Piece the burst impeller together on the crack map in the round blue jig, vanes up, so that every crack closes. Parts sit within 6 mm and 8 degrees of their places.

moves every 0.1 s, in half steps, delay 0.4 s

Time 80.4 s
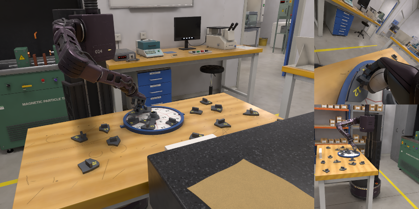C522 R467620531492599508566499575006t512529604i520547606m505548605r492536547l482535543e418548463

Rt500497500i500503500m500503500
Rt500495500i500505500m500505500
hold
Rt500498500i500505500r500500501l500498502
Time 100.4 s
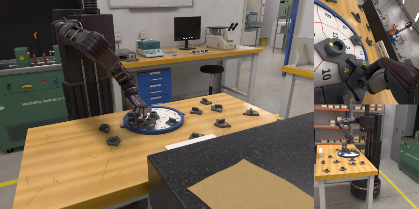C522 R473620494487595473582495443006t512527604i519545604m505546604r491536547l482535542e441531473

Rt500497500i500506501m500505500
hold
Rt501500500i501506502
Rt500501500i501507503
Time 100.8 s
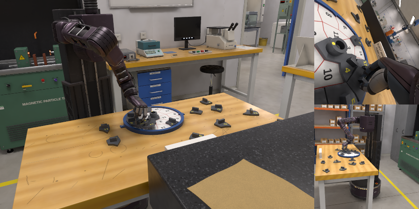C522 R473620494488595471582493443009t512525605i519545604m505547604r491536547l482535542e445530476

Ri501507503
Ri501508503
Ri502509503
Ri502510503
Ri502511504
Ri502511504
R498506501t501496500i502519504m500506501r500500501l500499501
R500498500i503521503r500498505l500498504
R501488497i503523503m500506501r500499504l500499503e507480506
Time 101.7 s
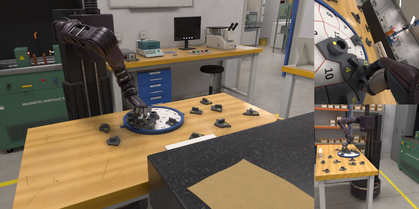C522 R472620494488595471582493443012t512524605i519547603m505551604r491536547l482535542e445530477

R501476497i502520501r500499506l501499505
R500474500i501511500
R501478502i499497500r500499504l501499503
Ri499488500r500500502
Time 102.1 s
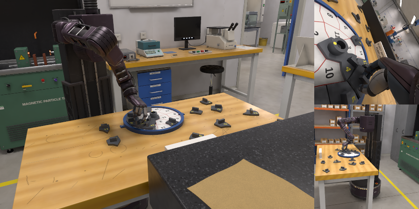C522 R472619494488595472582494443026t513521605i521562606m505557605r491535550l481533545e445528477

Ri499487499r500500501l500500501
Rr500500501
hold
hold
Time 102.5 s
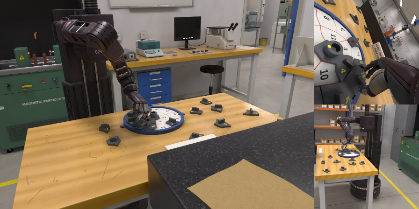C522 R472615494487595472582494443030t513520605i521567607m505558605r491534555l482533549e445524476

R499480503
R499460503e500458500
R499446503e499448503
R501446502e496446502
R501448502
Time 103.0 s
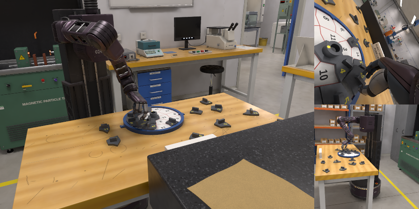C522 R472614494487595472582494443026t513520605i520558605m505558605r491534556l482533550e445523476

R501452502
R499468503
hold
hold
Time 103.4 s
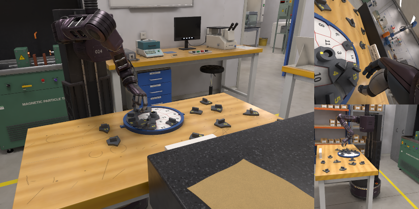C522 R472604494487595472582494443026t513520605i520558605m505558605r491534556l482533550e444513476

hold
hold
R499504507502498504500
R498510519509496509500e489518485
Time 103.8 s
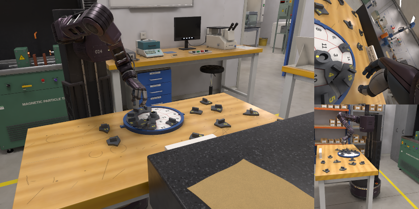C522 R472600494487595472582494443026t513520605i520558605m505558605r491534556l482533550e443510476

R495516531518490516500e472536469
R494520538526486519500e457550456
R493518543533480520500e448558454
R496514544539476517500
R497508537542472514500e416576447
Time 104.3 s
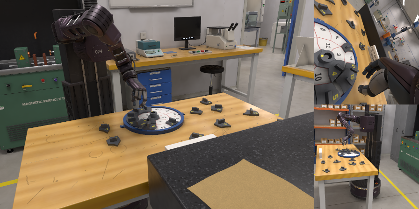C522 R472601497483596476584502445026t513520605i520558605m505558605r491534556l482533550e441513473

R500502524543468507500e393598446
R497496499539468499500e376602452
R497490475534468488500e375582468
R492488453526470481500e366572478
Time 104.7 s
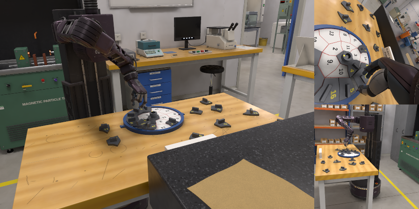C522 R471604506473596497589524462026t513520605i520558605m505558605r491534556l482533550e430523465

R484490432516472477500e365562490
R475490417506476475500e369544499
R467492405496480473500e375530507
R462492403488484475500e387520513
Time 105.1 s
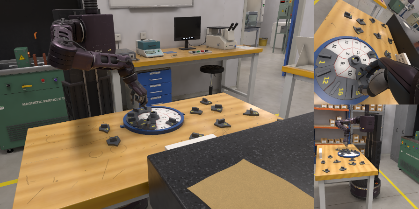C522 R470603503477596514596525488026t513520605i520558605m505558605r491534556l482533550e406541457

R457492407484486479500e401508515
R459490422482490484500e419502516
R466492436484492490500e435496512
R476494458488494492500e460496510
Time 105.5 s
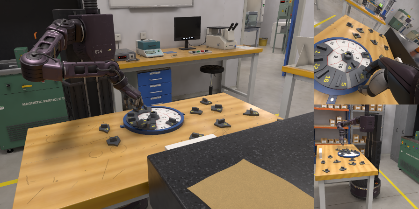C522 R464601485492599512600508502026t513520605i520558605m505558605r491534556l482533550e382548458

R488496479
R496498495
hold
R501500502
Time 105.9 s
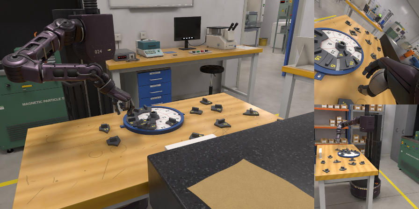C522 R458600471500600501600500507026t513520605i520558605m505558605r491534556l482533550e369548461

hold
R502500504498502501500
R507506515498508496500
R514514526498518492500
R524524542499530487500
R531532556494540483500
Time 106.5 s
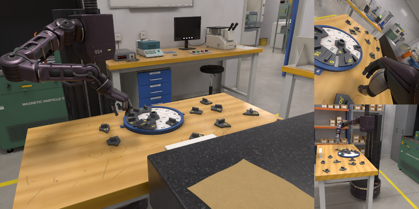C522 R457600470500600500600500508026t513520605i520558605m505558605r491534556l482533550e368547461

R537540571493552479500
R542540575489558476500
R542530571489558476500
R538520562488554479500
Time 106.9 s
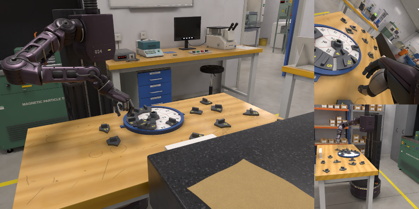C522 R460603475506600499600494493026t513520605i520558605m505558605r491534556l482533550e370555464

R528510546489542485500
R517506532491530491500e532558560
R510508517496518495500e515538546
R504514509e501526535
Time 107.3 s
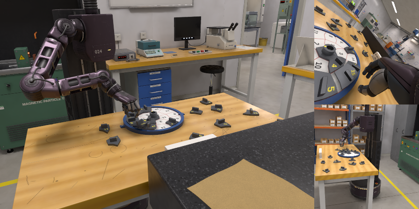C522 R468610488518598488589479459026t513520605i520558605m505558605r491534556l482533550e379578477

R503516505498502501500e496516524
R502512504e493512519
R503508501
hold
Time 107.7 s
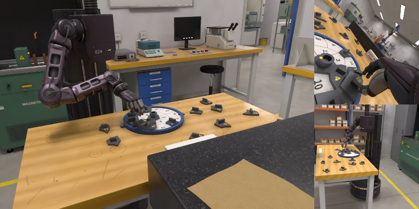C522 R471611494521596480578472444026t513520605i520558605m505558605r491534556l482533550e383586487

hold
hold
R502512499t500502500i499499500m500499500e493508514
R505524496t501507499i499496500m500497499r500500498l501500499e490514527
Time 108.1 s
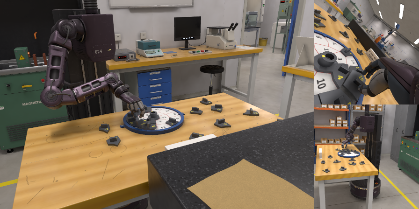C522 R472614494520596480578472444026t513520605i520558605m505558605r491534556l482533550e382588490

R506530495499502498500t500505500i500495500m500495500r501500500l501500500
R506526495t500504500i500495500m500495500
R505520497500500500500t499503500i500495500m500496500r500500501l500500501
R504512498t500504500i500495500m500495500
Rt500504500i500495500m500495500
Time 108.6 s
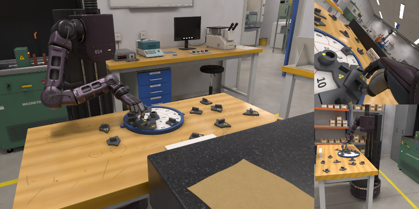C522 R472617493520596480578472444020t513524604i520556605m505556605r491534555l482533549e381590493

Rt500504500i500494500m500495500
R501500502t500501500i500497500m500495500
Rt500504499i500498499m500499499
Rt501509497i499497498m500497498r500500498l500500498
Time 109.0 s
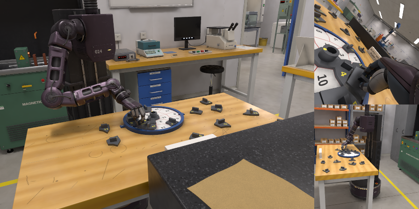C522 R473620493520596480578471444011t513527604i520551606m505551605r492534556l482533550e381590494

Rt501513495i499495497m500496497l501500498
Rr500500497
R501496502t501512496i499493498m499494497l501500498
R499486503r500500498
R498474505r500500498l500500498
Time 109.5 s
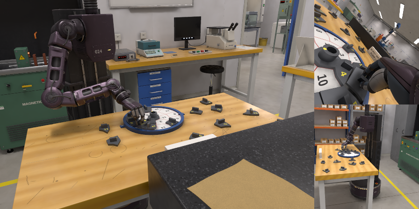C522 R473620493521596480578471444006t513529604i520548605m505548605r492534555l482533549e381590494

R498460505
R501454497501500502500m500495498r500500498l500500498e507502501
R509454482503498503500e514500496
R519464460506494508500r500500498l500501498
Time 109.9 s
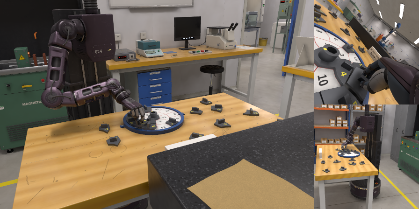C522 R473619493521596480578471444006t513530604i520548605m505548605r492534552l483533547e381590494

R529476438510490511500
R537488414512488516500r500501498e533450425
R545494398516486519500e542440419
R546498395516484519500e544440429
